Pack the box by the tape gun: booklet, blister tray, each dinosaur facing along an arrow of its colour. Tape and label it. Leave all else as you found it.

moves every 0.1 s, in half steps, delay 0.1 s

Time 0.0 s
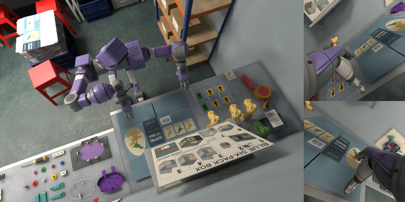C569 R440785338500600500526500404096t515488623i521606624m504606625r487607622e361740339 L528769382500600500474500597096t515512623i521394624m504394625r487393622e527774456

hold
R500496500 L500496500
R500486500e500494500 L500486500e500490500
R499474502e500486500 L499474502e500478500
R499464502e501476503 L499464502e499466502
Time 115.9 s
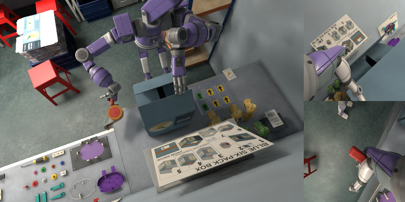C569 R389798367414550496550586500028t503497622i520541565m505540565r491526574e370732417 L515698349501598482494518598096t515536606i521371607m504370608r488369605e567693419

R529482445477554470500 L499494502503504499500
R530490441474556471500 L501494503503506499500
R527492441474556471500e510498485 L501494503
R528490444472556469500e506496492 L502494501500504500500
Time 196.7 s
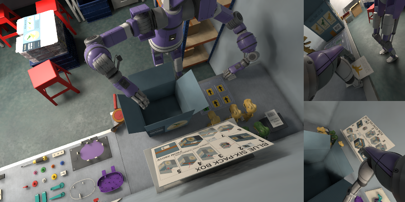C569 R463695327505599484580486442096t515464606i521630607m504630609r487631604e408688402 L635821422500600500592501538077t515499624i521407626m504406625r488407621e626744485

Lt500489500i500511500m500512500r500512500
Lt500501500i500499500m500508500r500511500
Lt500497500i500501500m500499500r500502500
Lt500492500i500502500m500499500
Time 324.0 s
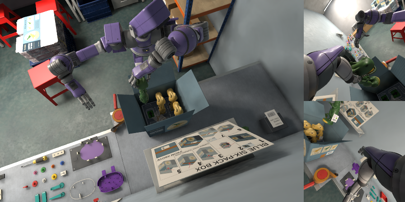C569 R387724340502599483566486427096t515464606i521630607m504630609r487631604e349732411 L471689345489597479595517527046t515486625i521428626m504422625r488429621e546679406

hold
hold
hold
hold
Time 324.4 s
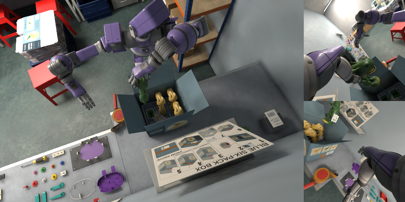C569 R387724340502599483566486427096t515464606i521630607m504630609r487631604e349732411 L471689345489597479595517527046t515486625i521428626m504422625r488429621e545674410

hold
L499518502498494496500
L499540502497490493500e517506504
L499566502497490493500e529522493
L499588502497490493500e536536483
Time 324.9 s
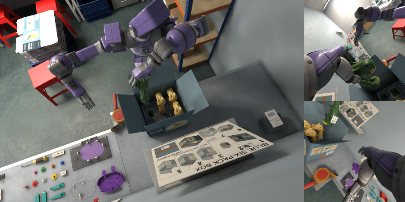C569 R387724340502599483566486427096t515464606i521630607m504630609r487631604e349732411 L471693345492597477594515530046t515486625i521428626m504422625r488429621e547675411

L499596502e538550475
L500600500e539564466
L500600500e534564467
L500602500e526552476
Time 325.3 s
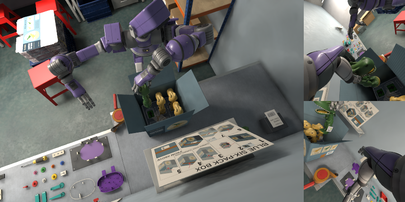C569 R387724340502599484566486427096t515464606i521630607m504630609r487631604e349732411 L471714346496597476593512535046t515486625i521428626m504422625r488429621e555685406

L500602500
L500600500t500479496m501506499r501502500
L500600500
L500600500e505526489
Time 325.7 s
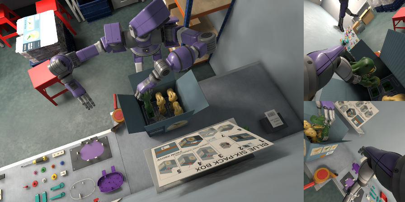C569 R387724340502599483566486427096t515464606i521630607m504630609r487631604e349732411 L471736345496597476593512534046t515486625i521428626m504422625r488429621e560696401

L500590500
L500580500
L500570500
L500564500
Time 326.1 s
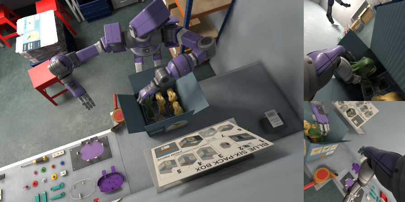C569 R387724340502599483566486427096t515464606i521630607m504630609r487631604e349732411 L471756345496597476593512534046t515486624i521428626m504422625r488429622e561702399

L500546500e496508492
L500534500e494504494
L500516500e498504496
hold
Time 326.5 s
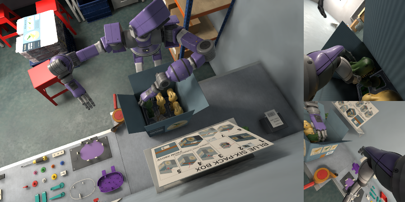C569 R387724340502599483566486427096t515464606i521630607m504630609r487631604e349732411 L471767345496597476593512534046t515486624i521428626m504422625r488429622e560705397

L500500500500498500500
hold
hold
hold
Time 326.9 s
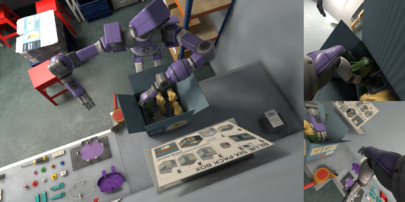C569 R387724340502599483566486427096t515464606i521630607m504630609r487631604e349732412 L471768345496597476593512535046t515486624i521428626m504422625r488429622e560705396

L500504500
L499508502500498500500
L499510502
L500512500500498500500
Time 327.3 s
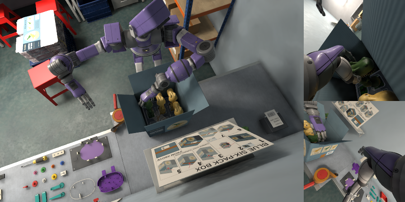C569 R387724340502599483566486427096t515464606i521630607m504630609r487631604e349732412 L471769346496597476592512536046t515486624i521428626m504422625r488429622e560706396

L500512500
L499510502
L499510502
L499512502500498500500
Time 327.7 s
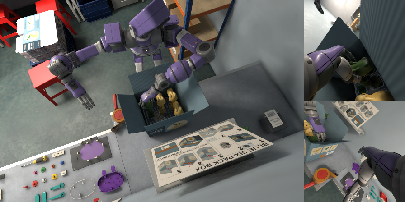C569 R387724340502599483566486427096t515464606i521630607m504630609r487631604e349732412 L471772346497597476592512537046t515486624i521428626m504422625r488429622e560707396

L499512502
L500510500
L500510500
L499510502
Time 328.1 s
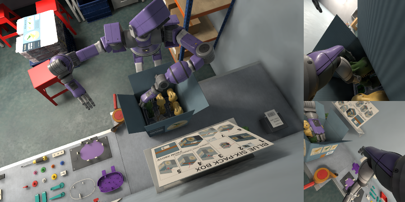C569 R387724340502599483566486427096t515464606i521630607m504630609r487631604e349732412 L471774346497597476592512537046t515486624i521428626m504422625r488429622e560708395

L499508502
L500506500
L502504501
hold
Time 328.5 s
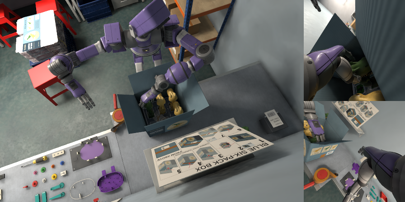C569 R387724340502599483566486427096t515464606i521630607m504630609r487631604e349732412 L471776346497597476592512537046t515486624i521428626m504422625r488429622e560709395

L500502500
hold
Lt502479496i499511497r500503499
Lt502480497
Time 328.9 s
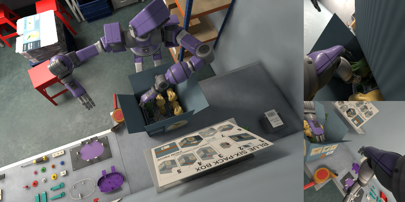C569 R387724340502599483566486427096t515464606i521630607m504630609r487631604e349732412 L471776346497597476592513537046t515486624i521428626m504422625r488429621e560709395

Lt501490499i499505499m500503499r500501500
Lt499500500i500500501m500499500r500499500
Lt499501500i500499500r500498500
Lt499501500i500499500m500498500r500498500
